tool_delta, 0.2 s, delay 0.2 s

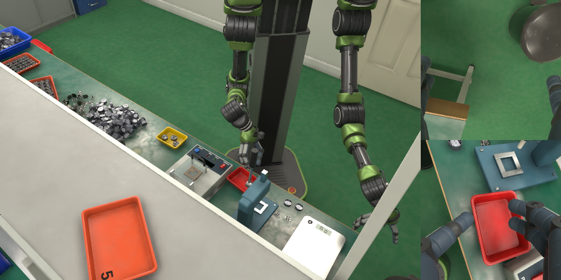R 177 1099 949, 14 74 -66, -78 -33 -53, 39, tips 0 -29 145, 12 28 147, -12 28 147. L 632 1216 700, -1 100 -5, 89 -1 -45, 126, tips 0 75 145, 12 -74 147, -12 -74 147. Camera 1201, 0 71 70, 100 0 0

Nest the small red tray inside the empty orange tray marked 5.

R491498504499499496501t500500500i500500500m500500500 L500500500500500500500
